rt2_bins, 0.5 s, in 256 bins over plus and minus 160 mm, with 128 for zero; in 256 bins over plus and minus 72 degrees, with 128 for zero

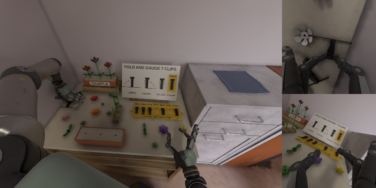R 431 -24 892, 84 54 2, 46 -75 48, 44, tips 0 -32 145, 23 103 129, 0 30 147, -23 103 129. L 436 748 797, -1 0 -100, -45 89 0, 21, tips 0 21 144, 23 -98 133, 0 -17 146, -23 -100 131. Base. Head 23 44. Camera 128 33 1417, 66 28 -70, 39 -92 0

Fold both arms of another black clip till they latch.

0 128 128 128 128 128 128 166 128 128 128 128 128 128 128 128 128 128 128 128 128 128 138 128 128 128 253 128 108 119 128 137 136 128 156 114 128 137 135 128 128 128 128 128
